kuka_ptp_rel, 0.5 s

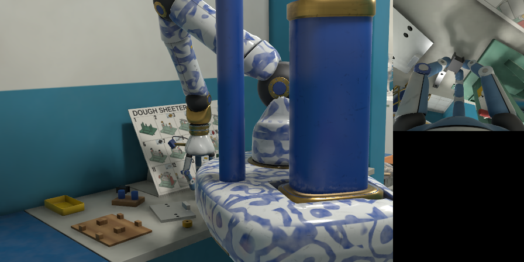R joints -61 47 -46 127 67 35 27, 391 134 52, 0 1 -100, 45 -89 -1, 21, tips 0 -26 149, 12 9 150, -12 9 150. Torso joints 590. Base. Camera -886 366 407, 97 -17 -15, -18 -98 -3

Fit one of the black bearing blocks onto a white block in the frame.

PTP_REL {A1 -2.81, A2 -12.71, A3 -18.86, A4 -0.98, A5 -21.36, A6 11.59, A7 0.86}
GRIP(5.9)
